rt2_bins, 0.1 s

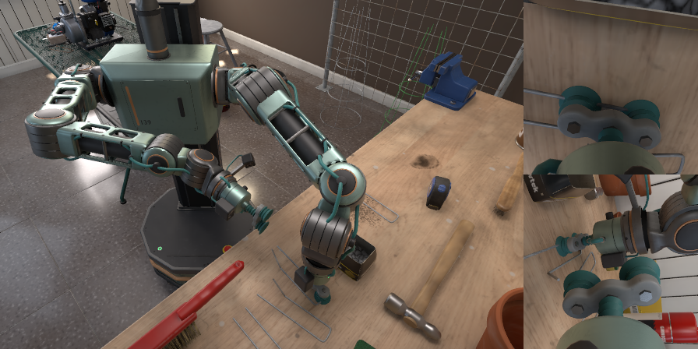R 579 325 103, 60 78 -21, 13 16 98, 40. L 663 423 -6, 1 0 -100, 78 62 1, 40. Camera 977 326 614, -72 -2 -69, -2 100 0

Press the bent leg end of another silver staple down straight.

0 131 131 125 128 128 128 0 128 128 125 128 128 128 0
